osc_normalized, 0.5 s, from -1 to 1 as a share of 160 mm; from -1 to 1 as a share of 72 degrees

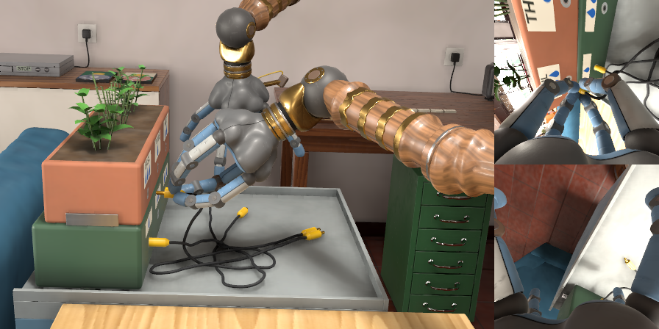R 701 -116 100, -4 -21 -98, 19 96 -21, 195, tips 0 -136 159, 137 0 162, 1 137 162, -139 0 162. L 740 310 151, 80 15 -58, -28 -77 -58, 8, tips 0 20 178, 8 2 176, -3 -8 176, -19 -2 178. Camera 495 1308 510, 13 -95 -30, -99 -14 3

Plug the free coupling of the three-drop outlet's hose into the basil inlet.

[0.000, 0.000, 0.000, 0.000, 0.000, 0.000, -1.00, 0.000, 0.000, 0.000, 0.000, 0.000, 0.000, 0.000, 0.000, 0.000, 0.000, 0.000, 0.000, 0.083, 0.014, -0.002, 0.002, -0.009, 0.000, 1.00, 0.000, 0.000, 0.000, 0.000, 0.000, 0.000, 0.000, 0.000, 0.000, 0.000, 0.000, 0.000]
